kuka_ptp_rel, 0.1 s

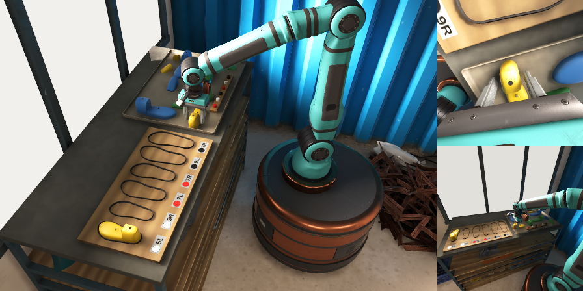R joints -25 -3 119 0 64 114, 546 221 32, 0 0 -100, 100 2 0, 56. Camera 61 1299 1025, 24 -68 -70, -94 -34 1

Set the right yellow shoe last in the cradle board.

PTP_REL {A1 0.00, A2 0.01, A3 -0.03, A4 0.00, A5 0.06, A6 0.00}
GRIP(23.9)
